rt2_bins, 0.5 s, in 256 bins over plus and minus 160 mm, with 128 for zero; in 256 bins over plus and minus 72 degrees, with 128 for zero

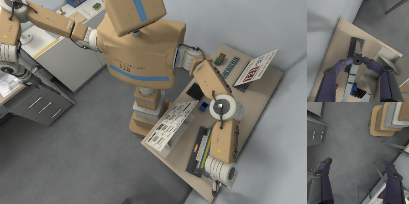R 317 -488 447, 0 0 -100, 0 100 0, 126, tips 0 -74 146, 0 74 147. L 476 488 319, 0 -1 -100, 16 -99 1, 20, tips 0 18 145, 0 -19 145. Base. Camera 516 261 1149, -38 -17 -91, -29 96 -5

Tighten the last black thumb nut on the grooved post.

0 128 128 128 128 128 128 0 128 128 128 128 128 128 128 128 128 128 128 125 254 128 153 141 128 94 150 128 128 128
